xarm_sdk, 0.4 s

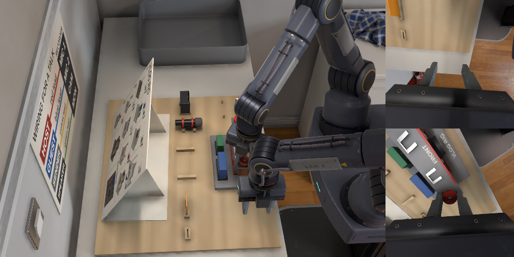R 402 8 137, 0 0 -100, -86 50 0, 29. L 399 207 198, 0 0 -100, -100 0 0, 50. Base. Camera 596 826 1263, -3 -64 -77, -100 5 0
right.set_servo_cartesian([401.6, 8.1, 137.4, 179.9, -0.4, -120.2])
right.set_gripper_position(221)
left.set_servo_cartesian([399.0, 206.8, 198.4, 179.9, -0.1, -90.2])
left.set_gripper_position(388)
base.move(0.0, 0.0, 0.0)

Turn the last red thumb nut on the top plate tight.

right.set_servo_cartesian([401.4, 7.8, 136.8, 180.1, -0.2, -112.7])
right.set_gripper_position(298)
left.set_servo_cartesian([399.0, 206.8, 198.5, 180.0, -0.1, -90.2])
base.move(-0.1, -0.1, 0.0)
